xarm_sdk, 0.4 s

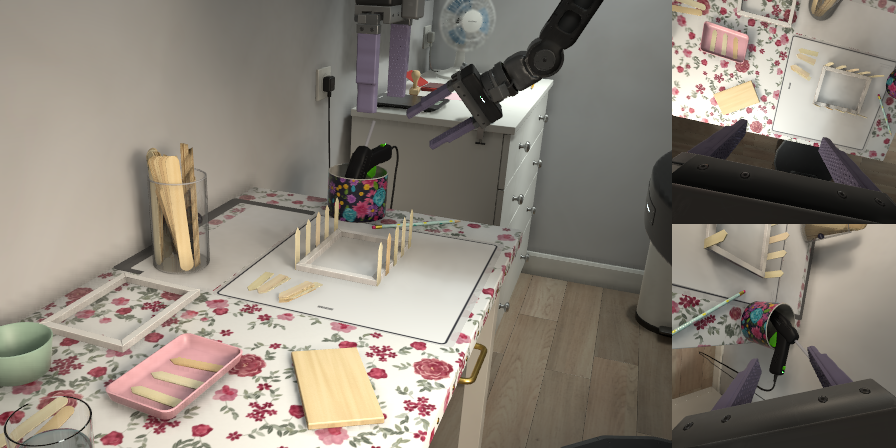R 600 -129 190, 81 8 -58, 52 38 77, 72. L 537 336 336, 0 0 -100, 0 -100 0, 110. Camera 241 1235 511, 35 -87 -36, -92 -38 3
right.set_servo_cartesian([599.8, -128.9, 189.8, 127.3, 15.3, 106.8])
right.set_gripper_position(556)
left.set_servo_cartesian([537.2, 335.7, 335.9, 180.0, 0.1, 0.0])
left.set_gripper_position(850)

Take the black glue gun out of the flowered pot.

right.set_servo_cartesian([614.6, -138.3, 173.9, 117.3, 11.4, 90.8])
right.set_gripper_position(526)
left.set_servo_cartesian([537.1, 336.0, 335.8, 180.0, 0.0, 0.0])
